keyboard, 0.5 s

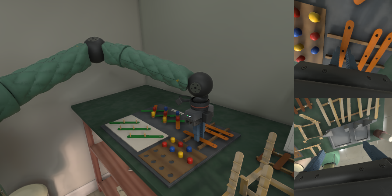R 345 168 147, 0 100 0, 55 0 -84, 110. L 169 392 607, 0 100 0, 81 0 59, 18. Base. Camera 422, -3 34 94, 100 9 0

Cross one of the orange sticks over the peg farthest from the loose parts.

L> a3 r21 w1 e1 x18
